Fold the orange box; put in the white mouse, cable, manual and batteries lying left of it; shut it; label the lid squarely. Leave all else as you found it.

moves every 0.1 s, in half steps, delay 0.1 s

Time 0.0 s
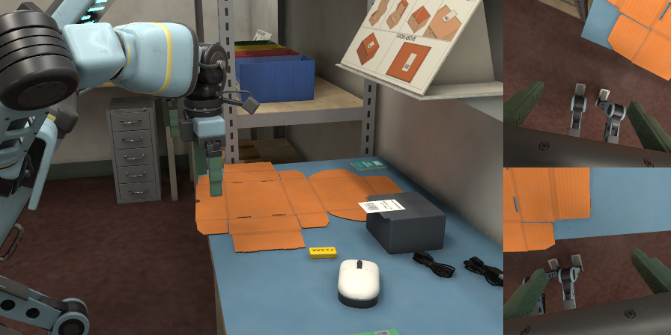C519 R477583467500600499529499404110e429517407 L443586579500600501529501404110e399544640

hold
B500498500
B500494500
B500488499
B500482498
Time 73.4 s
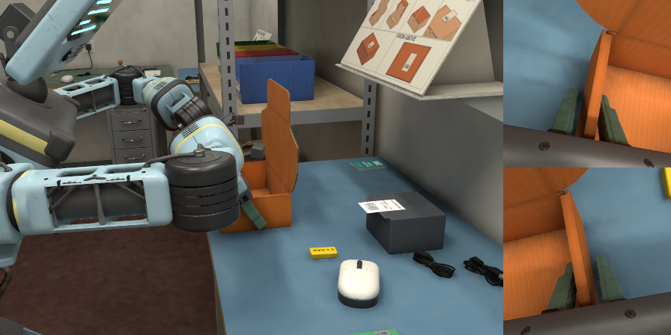C519 R502614490551586508515500401024e480562410 L492613548552585509516500401016e413557601

R498484501
R500496500500500497500
hold
R506502498 L506504498
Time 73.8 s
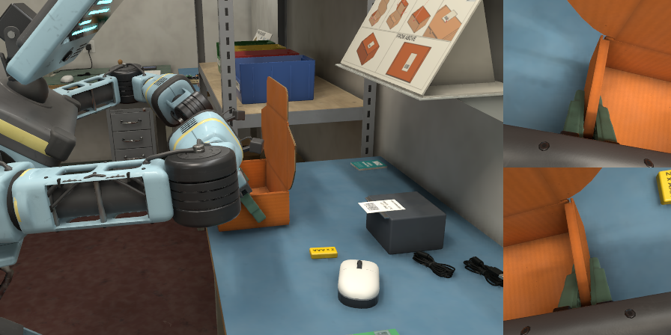C519 R502612490553585507515499401009e480561410 L492611548552585508516500401009e413556601

R512502496 L511504494
R523502490 L524504489
R532500486 L535502483500502500500
R541498481503500500500 L544500479e534494469
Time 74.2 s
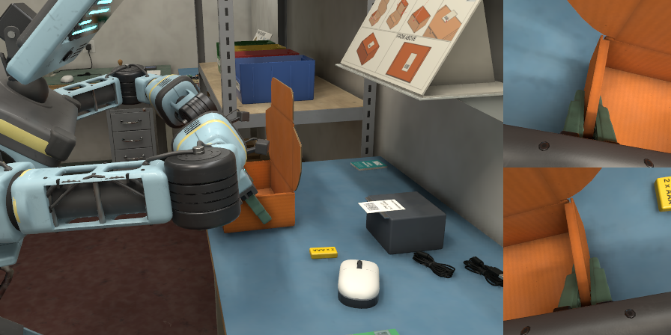C519 R506613488553585507515499401009e480561408 L496612546552585508516500401009e416556598

R549498478 L551500474
R553498474 L557500472
R553498474502500499500 L557502472499502498500
R551498478 L555502473
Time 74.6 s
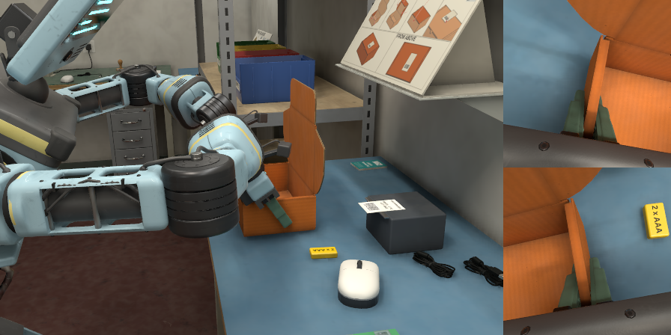C519 R518613482553585507514499401009e479561403 L508612541552585508515500401009e425556590

R547498479503500500500 L549500475500502500500
R538498484 L539500478
R527498489 L528502484
R516498495 L517502489499502498500
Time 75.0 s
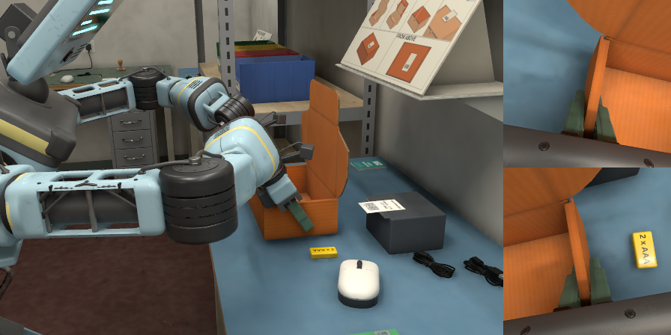C519 R526613478552585506514499401009e479562401 L517612537552585508515500401009e431557582

R509498498504500499517 L510500493499502498517
hold
R501498502503500500500 L500500497
hold
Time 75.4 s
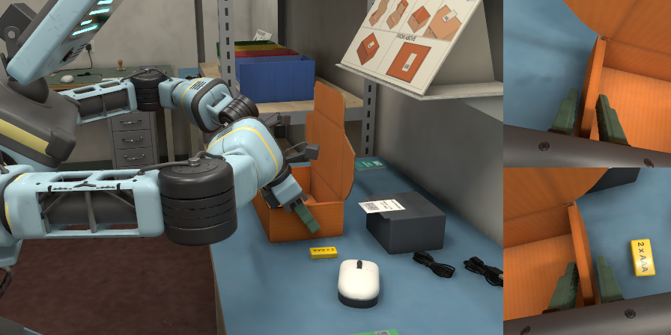C519 R528612478553585507514500401026e479562400 L518612536553585507514500401026e431557581

R498498501500500503500 L500498503500500503500
R494480499498500517500 L496480501497500520500
R493458498495500534500 L492458499495500534500
R490448497493500543500 L489448496494502542500
